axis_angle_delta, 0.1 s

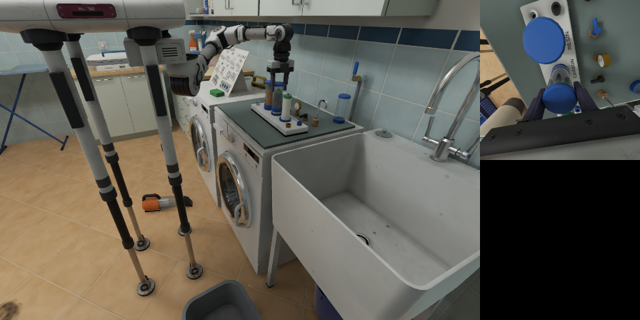R 647 -93 1019, -1 0 -100, 100 -4 -1, 52. Base. Camera 78 -1023 1307, 31 78 -53, 93 -38 -1

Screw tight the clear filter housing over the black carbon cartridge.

rotation: 0.00 0.00 -1.00 8.5; gripper: 4.2
base: 0.0 0.0 0.0
